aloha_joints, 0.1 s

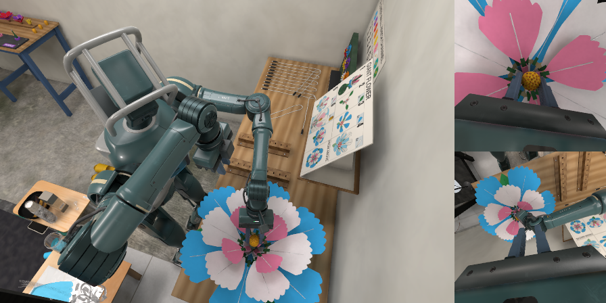R joints 147 35 -97 104 -45 94 -101, 326 -94 1320, 17 11 -98, 11 99 13, 20. L joints 95 2 -104 84 -85 51 5, 440 -156 989, 9 -43 -90, -98 -21 0, 33. Torso joints 442. Base. Camera 453 -434 1877, -19 56 -81, 96 28 -3
[1.660, 0.029, -1.811, 1.473, -1.485, 0.897, 0.079, 0.30, 2.574, 0.610, -1.697, 1.823, -0.788, 1.639, -1.769, 0.18, 0.442, 0.000, 0.000, 0.000]

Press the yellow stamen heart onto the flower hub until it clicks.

[1.640, 0.018, -1.826, 1.453, -1.488, 0.897, 0.070, 0.00, 2.570, 0.610, -1.698, 1.816, -0.789, 1.642, -1.775, 0.18, 0.441, 0.000, 0.000, 0.000]
